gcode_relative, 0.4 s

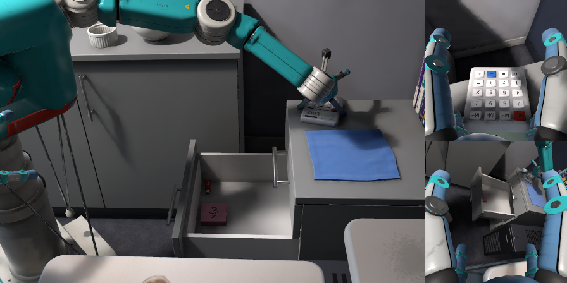R 392 -61 587, -31 85 -43, 95 28 -13, 126, tips 0 -73 123, 72 0 123, 0 72 123, -72 0 123. L 389 797 351, -42 74 -52, 44 67 60, 126, tips 0 73 123, 73 0 123, 0 -87 116, -90 0 114. Camera 1103 -178 1056, -63 50 -60, 65 76 -6

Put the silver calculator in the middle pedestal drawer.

T2 G91 G1 X0.4 Y3.9 Z-2.1 A0.7 B-0.3 C-0.8 S126.1
T2 M100 (middle) 0.0 -1.3 -0.4
